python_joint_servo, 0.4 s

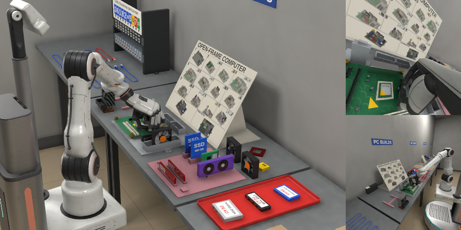R joints -46 6 117 -68 72 89, 500 244 821, 6 -4 -100, 79 -60 7, 3, tips 24 49 155, 25 83 157, 9 64 91, -14 60 82, -31 58 74. Torso joints 326. Base. Camera -586 -1582 1888, 50 76 -42, 83 -55 0
arm.servo_j([-0.804, 0.102, 2.048, -1.189, 1.259, 1.559])
arm.gripper.move(0.003)
arm.move_thumb(0.024, 0.049, 0.155)
arm.move_index(0.025, 0.083, 0.157)
arm.move_middle(0.009, 0.064, 0.091)
arm.move_ring(-0.014, 0.060, 0.082)
arm.move_little(-0.031, 0.058, 0.074)
torso.move(0.326)
base.move(0.000, 0.000, 0.000)

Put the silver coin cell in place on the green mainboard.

arm.gripper.move(0.005)
arm.move_thumb(0.024, 0.048, 0.155)
arm.move_index(0.025, 0.085, 0.157)
arm.move_middle(0.009, 0.063, 0.092)
arm.move_little(-0.030, 0.058, 0.075)
